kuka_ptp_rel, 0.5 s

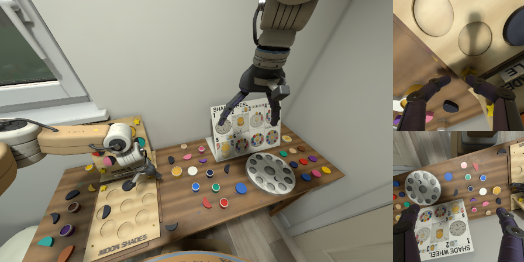R joints 137 8 -112 83 -84 48 69, 384 -140 390, 0 0 -100, 0 100 0, 126, tips 0 -74 146, 0 74 147. L joints 81 30 -106 99 -64 -21 47, 404 209 39, 20 -5 -98, 32 95 2, 24, tips 0 20 144, 0 -21 147. Torso joints 568. Base. Camera 98 1 622, 73 1 -69, 1 -100 0

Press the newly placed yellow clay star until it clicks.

R: PTP_REL {A1 0.10, A2 0.22, A3 0.32, A4 0.49, A5 -0.03, A6 -0.13, A7 0.39}
L: PTP_REL {A1 2.75, A2 2.35, A3 1.22, A4 4.47, A5 -2.84, A6 1.48, A7 0.60}
L: GRIP(46.2)
L: SET_thumb({thumb_x 0.0, thumb_y 16.4, thumb_z 1.3})
L: SET_index({index_x 0.0, index_y -12.9, index_z 0.1})
